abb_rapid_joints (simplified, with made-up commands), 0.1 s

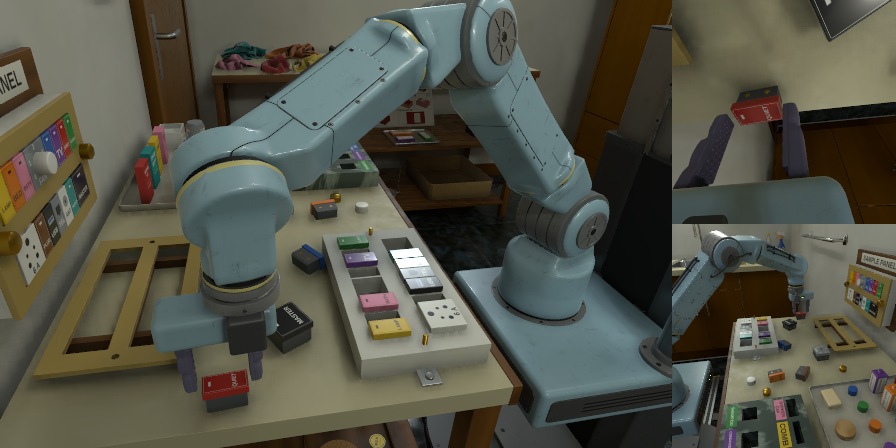R joints -16 39 19 75 -36 80 -82, 593 266 44, 0 0 -100, -100 -8 0, 51. Torso joints 321. Camera 576 600 388, -17 -86 -48, -98 19 2
MoveAbsJ [-15.8,39.4,18.8,74.7,-35.6,80.3,-81.8], v10, fine, tool0;
g_MoveTo 50.7;
Set_torso [321.5];

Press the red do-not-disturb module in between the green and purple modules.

MoveAbsJ [-15.8,39.9,18.8,75.2,-35.4,79.0,-81.2], v60, fine, tool0;
